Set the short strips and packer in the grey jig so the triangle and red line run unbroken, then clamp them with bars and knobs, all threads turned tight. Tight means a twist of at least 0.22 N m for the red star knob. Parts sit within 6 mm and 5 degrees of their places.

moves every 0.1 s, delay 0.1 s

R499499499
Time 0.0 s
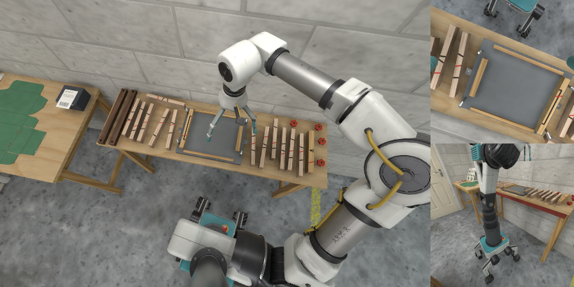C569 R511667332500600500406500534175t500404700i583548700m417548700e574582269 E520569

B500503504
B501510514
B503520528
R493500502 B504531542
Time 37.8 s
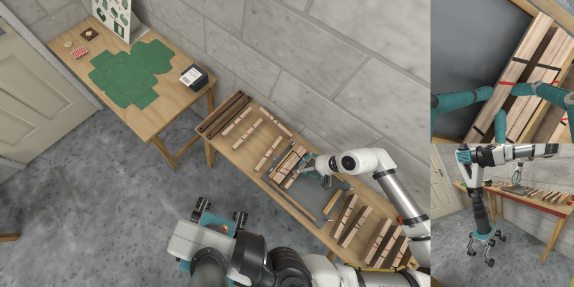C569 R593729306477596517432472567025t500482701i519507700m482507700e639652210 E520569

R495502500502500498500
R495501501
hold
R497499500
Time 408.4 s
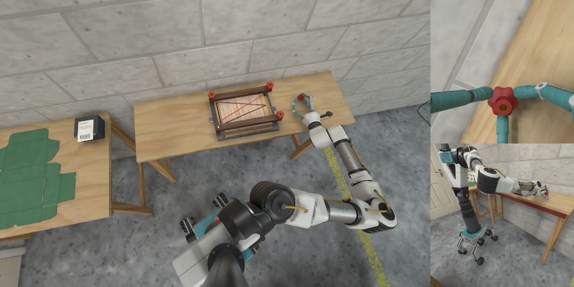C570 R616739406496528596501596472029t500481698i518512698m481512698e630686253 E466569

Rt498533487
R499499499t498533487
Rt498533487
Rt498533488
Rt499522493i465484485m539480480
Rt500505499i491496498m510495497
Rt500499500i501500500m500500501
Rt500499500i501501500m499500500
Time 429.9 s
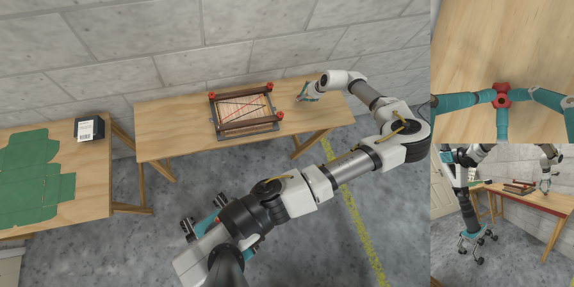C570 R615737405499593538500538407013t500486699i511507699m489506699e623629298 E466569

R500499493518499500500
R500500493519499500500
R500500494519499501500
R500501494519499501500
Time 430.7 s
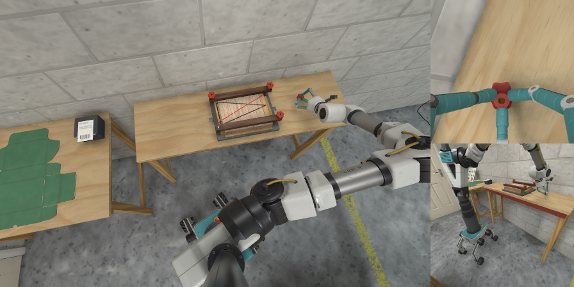C570 R616737404498568574501574432013t500486699i511507699m489506699e627627285 E466569

R498504495519499501500e505518503
R498505496519500501500
R498505496519500500500i485488493
R498506496518499500500
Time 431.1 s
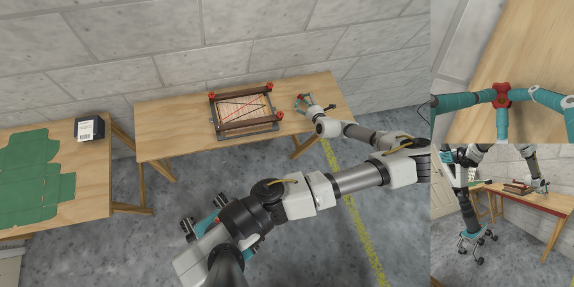C570 R616738404497549587501587451013t500486699i511507699m489506699e628630285 E466569

R499505496517499500500
R499503497
R499500498506500500500
hold
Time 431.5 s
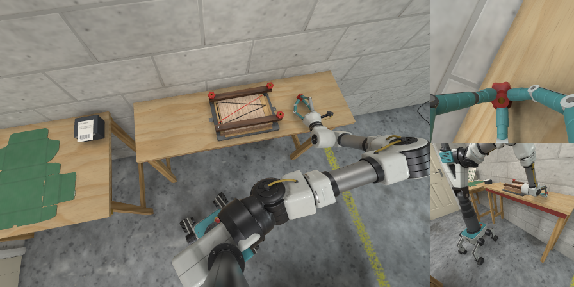C570 R615739403496533594501594467013t500486699i511506699m489506698e629637288 E466569

hold
R499499499
Rm514488494
R499500499
R499502499
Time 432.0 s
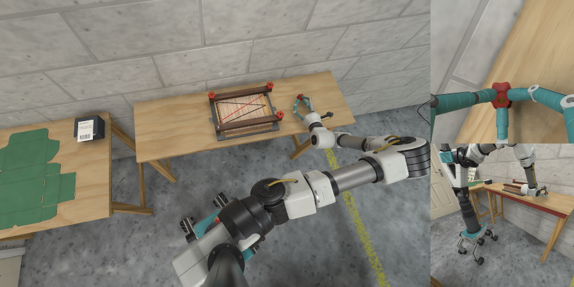C570 R615739403496532595501595468013t500486699i511506699m489506699e629638289 E466569

R499503499
R499504499
hold
hold
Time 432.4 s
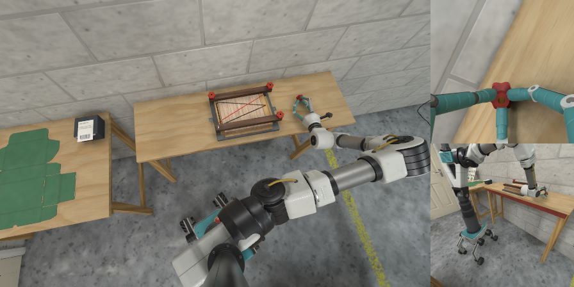C570 R615741403496532595501595468013t500486699i511506699m489506699e629639290 E466569

hold
Rt500499500i506504500m494504500
Rt500501500i505503499m495503499
Rt500501500i505503498
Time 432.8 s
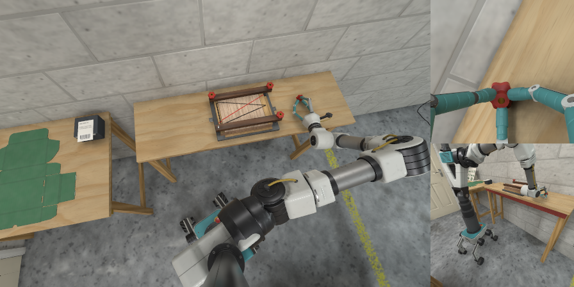C570 R615741403496532595501595468017t500485699i513508698m487508698e629639290 E466569

Ri504502500m495502500
Ri502501501m498501501
hold
Ri499499501
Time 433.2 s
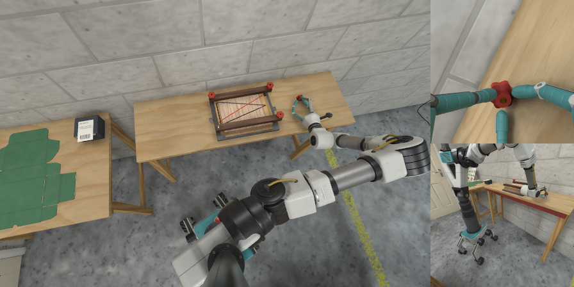C570 R615741403496532595501595468024t500486699i518510698m482510698e629639290 E466569

Rm501500500
hold
hold
hold
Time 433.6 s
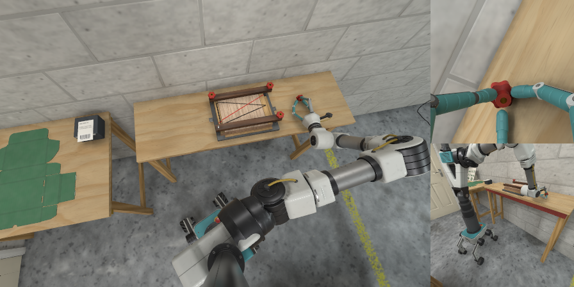C570 R615741403496532595501595468023t500486699i517509699m483510699e629639290 E466569

hold
hold
hold
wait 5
R500498495
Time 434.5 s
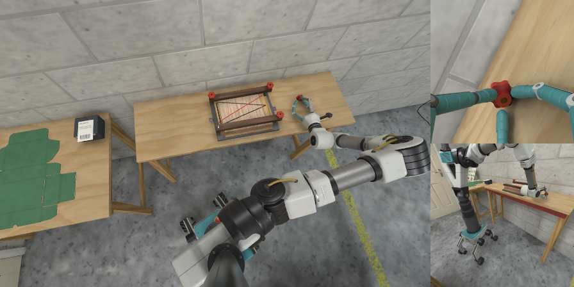C570 R615741403496532595501595468022t500486699i517509699m483510699e629639290 E466569

R500498492
R500497489
R499496488498500500500
R499489489492500500500m500500501
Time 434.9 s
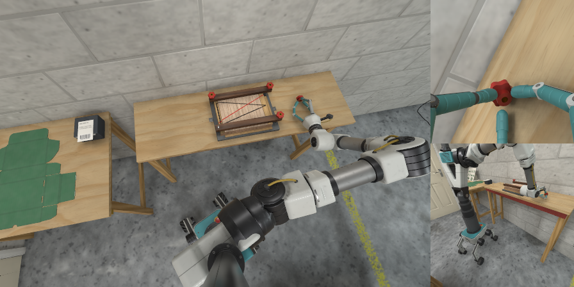C570 R616740401496532595501595468022t500486699i517509699m483510699e629638289 E466569

R499482491486500499500
R500482494488500499500i500501501
hold
hold
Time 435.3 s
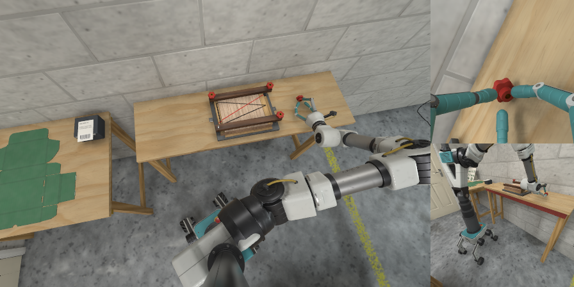C570 R616737398497544590502590456023t500486699i517510700m483510700e628630284 E466569

hold
hold
R499491498492500500500t500494501
R498484498485500500500t500488501i505502500m495503500
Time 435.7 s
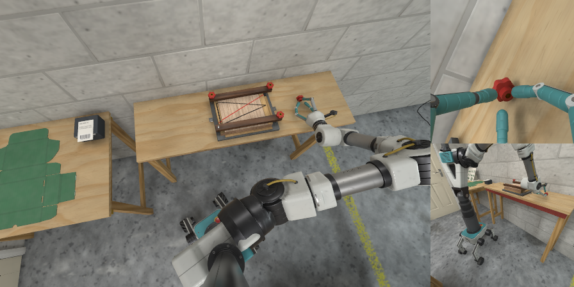C570 R616737398496546589502589454023t500486699i517510700m483510700e628629283 E466569

R498482499482500499500t500484500i510505499m490506500e498484485
R497486501483500499500t500488500i510505500m490506500e506505479
R499490503484500499500i506504500e514530473
R500491505482500499500t500498500m498501500e515537480
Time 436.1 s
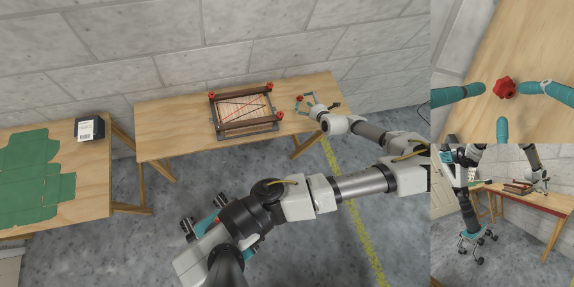C570 R616733398496563578503578437049t500469700i527515700m473516700e627623278 E466569

R498491506480500498500e510530496
R496490507478500499500e503517515
R496491507477500499500
R497491507476500499500
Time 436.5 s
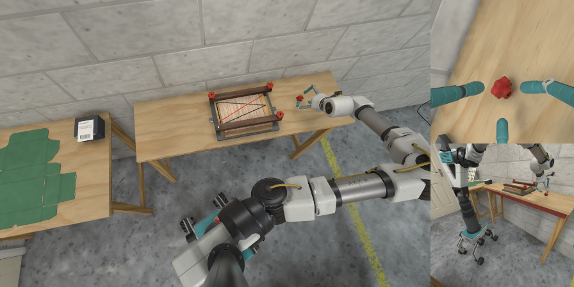C570 R616731399498581558503558419052t500468700i528516700m472516700e630631277 E466569

R498491507476500499500
R498491508477500499500
R498492509477500499500
R499494510477500499500
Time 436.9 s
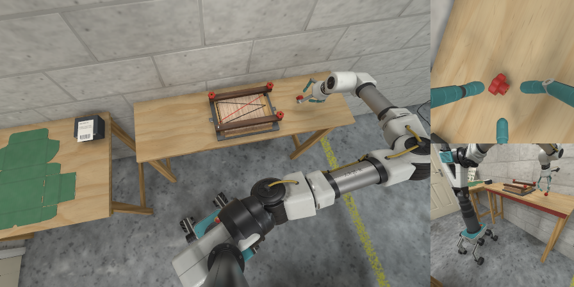C570 R616729400498593536504536407052t500468700i528516700m472516700e628632287 E466569

R499497511477500498500
R499499511478500498500
R498500510480500498500
R499500505486501499500
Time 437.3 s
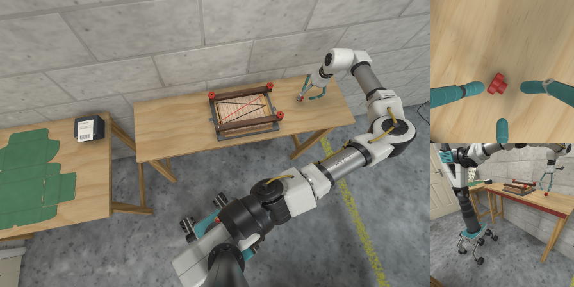C570 R616729403500600509505509401052t500468700i528516700m472516700e623639305 E466569

hold
hold
hold
hold
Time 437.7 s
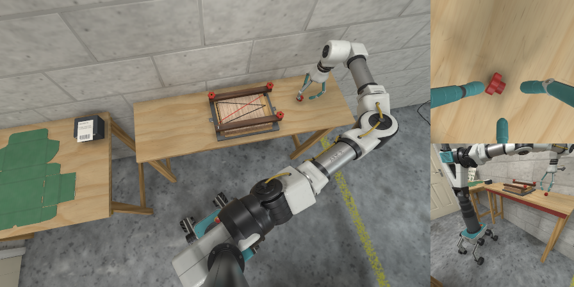C570 R616729403500600500504500400052t500468700i528516700m472516700e619646313 E466569

R499509499
R499518499
R498522497
R499518496
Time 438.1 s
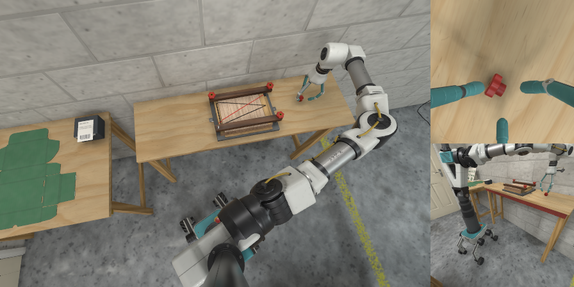C570 R615734403500600500504500400052t500468700i528516700m472516700e619647314 E466569

R499510493
R500504490
R500500489
R500499489
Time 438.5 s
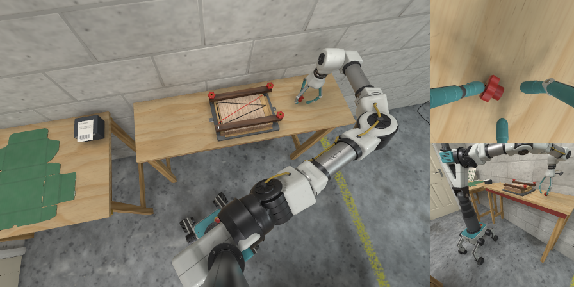C570 R615737401501600500504500400052t500468700i528516700m472516700e620645312 E466569

R500498489
R500498489
R500498489
R500498489
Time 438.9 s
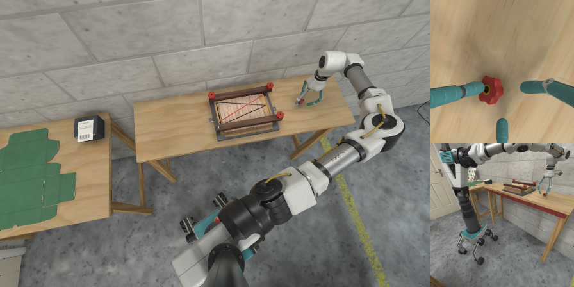C570 R615737398501600500504500400052t500468700i528516700m472516700e621642310 E466569

R500498489
R500498489
R500498489
R500496491
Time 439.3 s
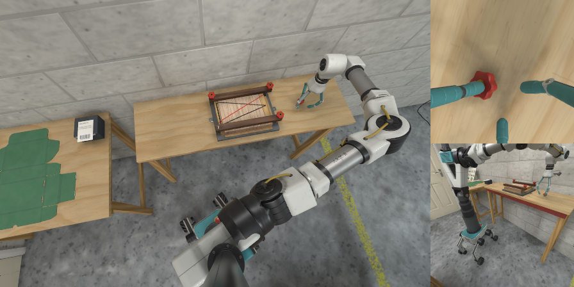C570 R616737395501600500504500400052t500468700i528516700m472516700e621640308 E466569

R499490494
R500485496
R500486498
Re500506502
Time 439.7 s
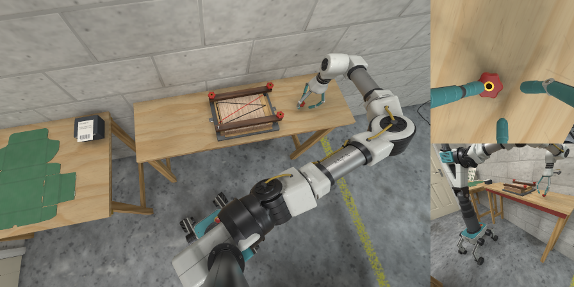C570 R616734393500600500504500400052t500468700i528516700m472516700e622638306 E466569

hold
hold
hold
R499498499500493500500
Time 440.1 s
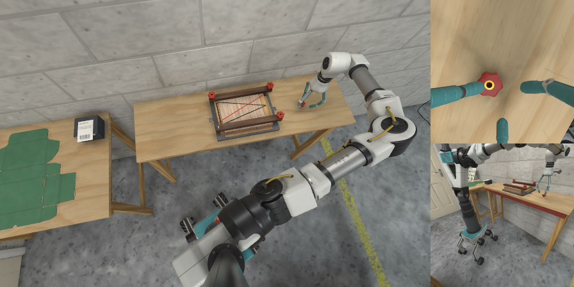C570 R616733393500600500504500400052t500468700i528516700m472516700e622638305 E466569

R499498500500485500500
R499499500500480500500
R500499501500478500500
R500498500500478500500
